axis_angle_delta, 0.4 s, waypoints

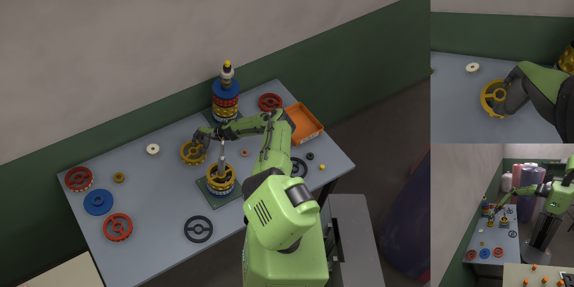R 267 -654 64, 43 29 -85, 42 -90 -10, 30, tips 15 16 125, 15 77 125, 6 44 74, -10 40 66. Base. Camera 225 415 1590, -2 -58 -81, -100 1 2

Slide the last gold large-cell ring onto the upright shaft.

position: 1.1 -1.3 -2.1; rotation: -0.73 -0.57 -0.38 6.1; gripper: 3.0; thumb: 0.0 0.0 0.0; index: 0.0 0.1 0.0; middle: 0.0 0.0 0.0; ring: 0.0 0.0 -0.1
base: 0.0 0.0 0.0
